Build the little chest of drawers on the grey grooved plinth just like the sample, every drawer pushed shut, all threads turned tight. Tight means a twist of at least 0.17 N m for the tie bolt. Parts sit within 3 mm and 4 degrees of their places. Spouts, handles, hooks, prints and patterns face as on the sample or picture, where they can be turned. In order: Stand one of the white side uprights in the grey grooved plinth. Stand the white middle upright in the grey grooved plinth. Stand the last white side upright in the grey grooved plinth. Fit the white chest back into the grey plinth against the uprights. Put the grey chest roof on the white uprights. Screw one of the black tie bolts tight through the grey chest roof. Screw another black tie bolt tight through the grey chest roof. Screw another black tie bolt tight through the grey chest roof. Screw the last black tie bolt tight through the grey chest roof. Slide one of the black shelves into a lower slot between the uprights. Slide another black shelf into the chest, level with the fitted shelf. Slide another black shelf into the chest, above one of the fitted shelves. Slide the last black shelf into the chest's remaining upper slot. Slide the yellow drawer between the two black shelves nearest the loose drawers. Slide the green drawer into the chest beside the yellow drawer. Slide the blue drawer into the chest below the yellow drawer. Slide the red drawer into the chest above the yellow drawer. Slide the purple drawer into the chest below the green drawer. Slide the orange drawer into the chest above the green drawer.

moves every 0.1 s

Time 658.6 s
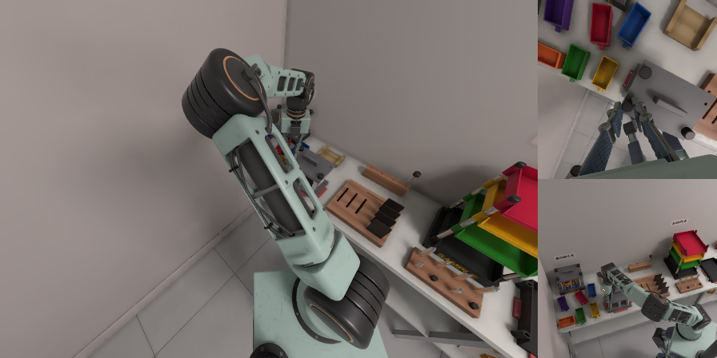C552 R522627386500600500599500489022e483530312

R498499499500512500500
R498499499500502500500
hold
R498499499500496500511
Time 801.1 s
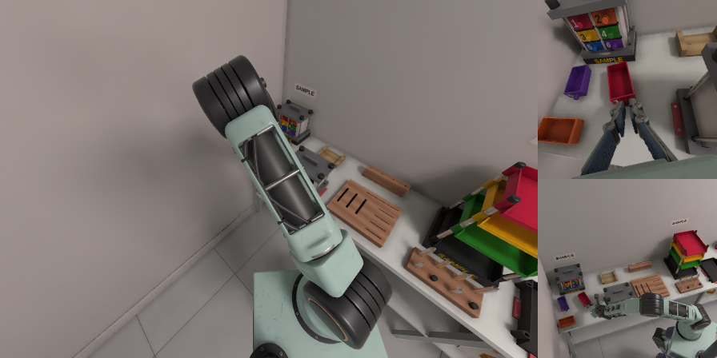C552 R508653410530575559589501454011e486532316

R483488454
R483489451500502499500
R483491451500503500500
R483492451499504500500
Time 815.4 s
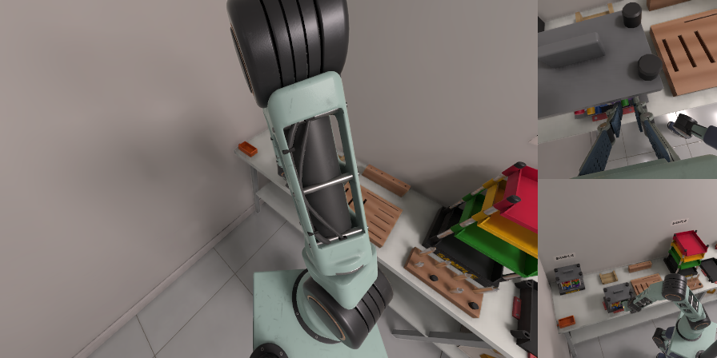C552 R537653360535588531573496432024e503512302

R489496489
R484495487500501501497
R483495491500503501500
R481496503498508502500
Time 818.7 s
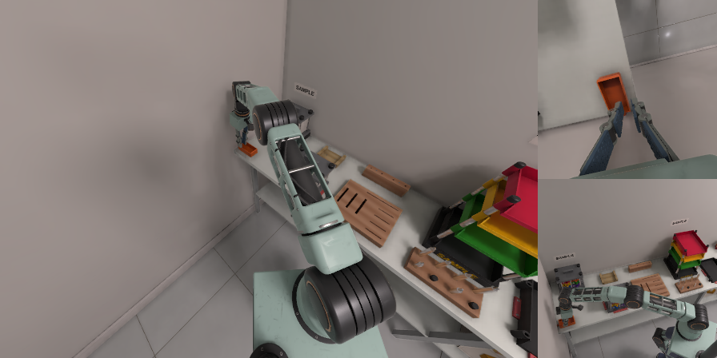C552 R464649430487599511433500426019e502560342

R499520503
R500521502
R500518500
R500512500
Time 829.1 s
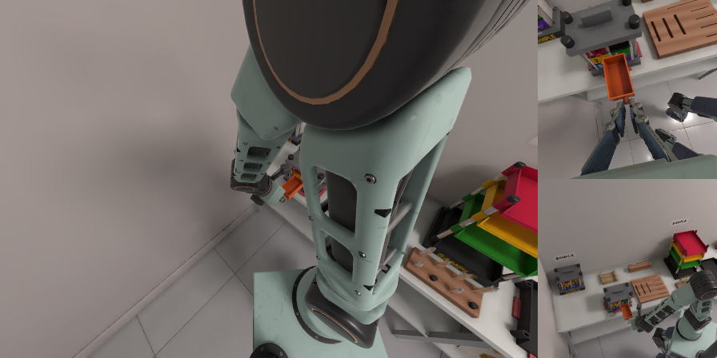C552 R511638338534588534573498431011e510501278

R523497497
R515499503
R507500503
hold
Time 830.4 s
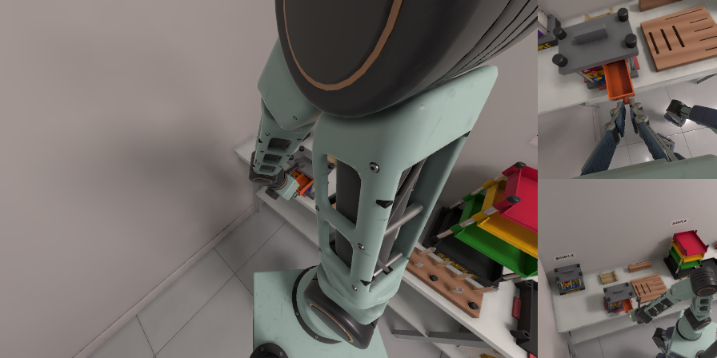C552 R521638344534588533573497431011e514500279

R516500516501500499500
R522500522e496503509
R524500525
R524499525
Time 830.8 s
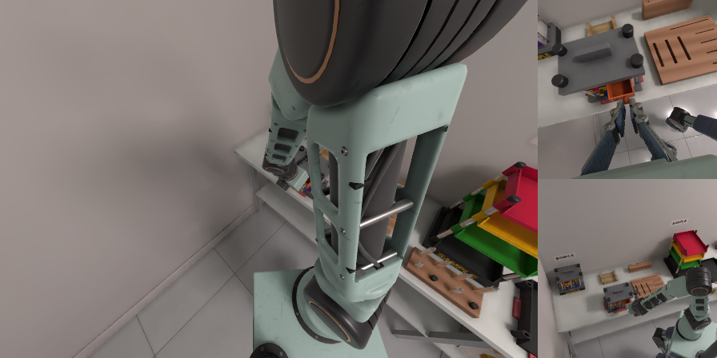C552 R530638354535588533573497431011e513501283

R521500520
R515500514
R510499510
R507499508
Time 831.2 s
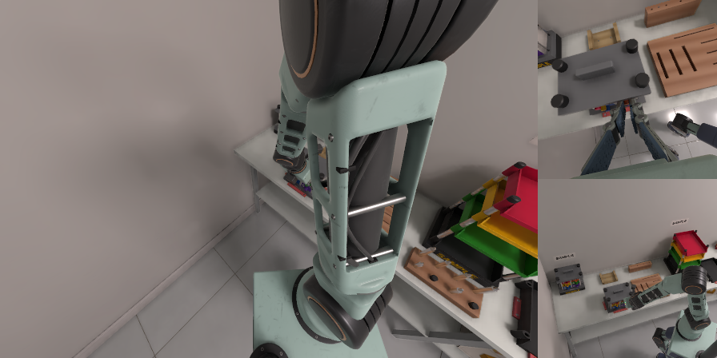C552 R536638359535588534573498431011e513503288

R504500504
hold
hold
R502500502500500500513
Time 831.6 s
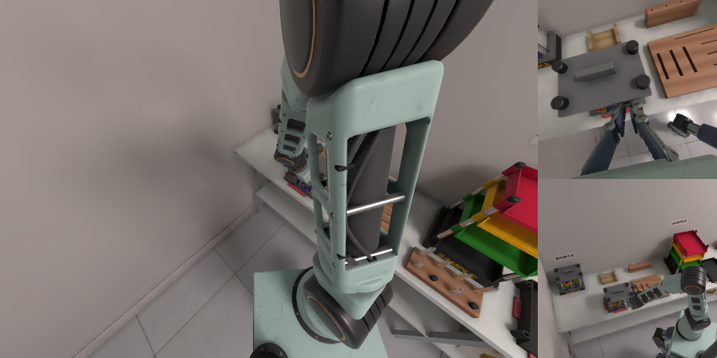C552 R536638360535588534573498431011e514503288

hold
hold
R501500500500500499500
hold
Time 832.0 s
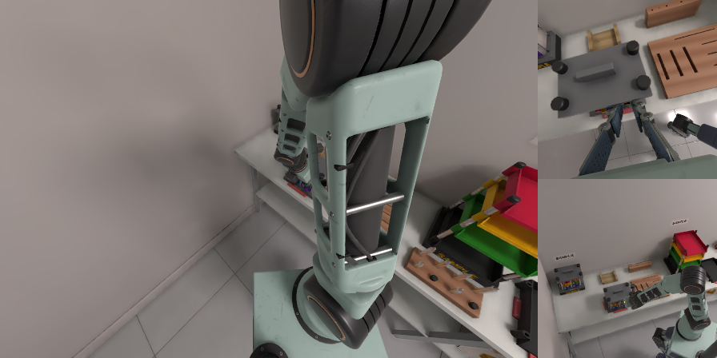C552 R536638360535588533573497431023e513503288

hold
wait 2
R497498496
R492498491
R485498486
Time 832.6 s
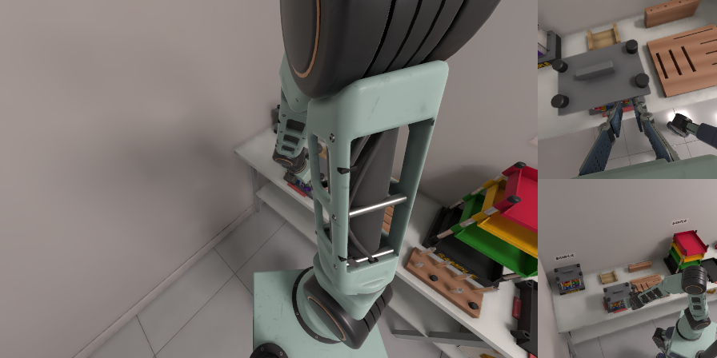C552 R535637358535587534573497431024e513502287

R481500484502500499500
R477505486507500494500
R473510491511500491500
R473511495513501490500
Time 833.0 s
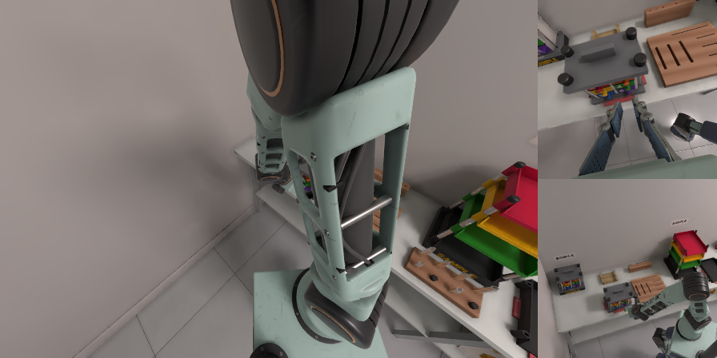C552 R525639353541581541573498431024e504504284

R477510496512501491500e448521499
R484508497509500494500
R491505498506500496500
R496502499
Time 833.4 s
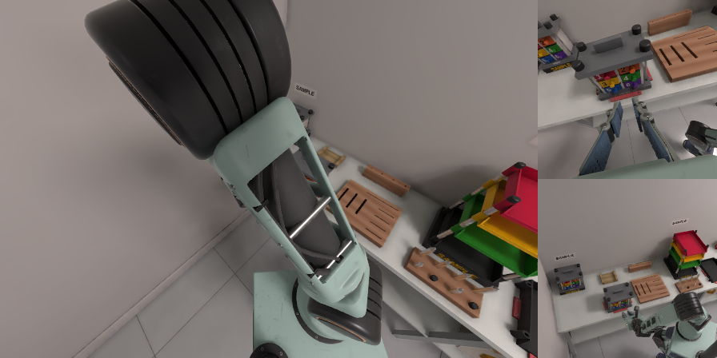C552 R519643351550570552572500431024e487512284

hold
R500500500
hold
hold
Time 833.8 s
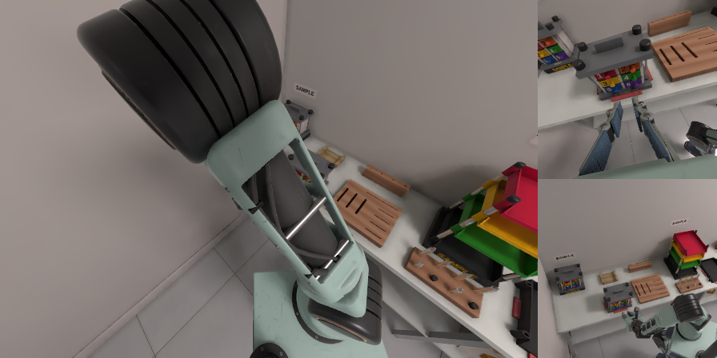C552 R518643351550569552572500431024e486512284

hold
hold
hold
hold
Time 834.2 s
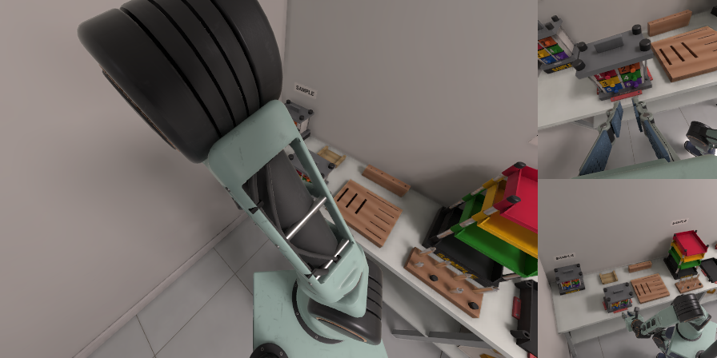C552 R518643351550569552572500431024e486512284

hold
hold
hold
hold
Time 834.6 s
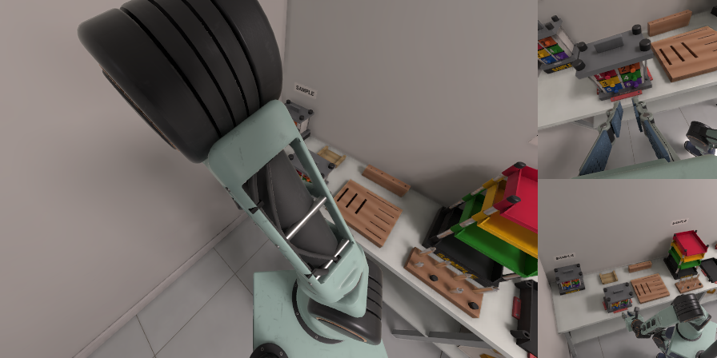C552 R518643351550569552572500431024e486512284

done
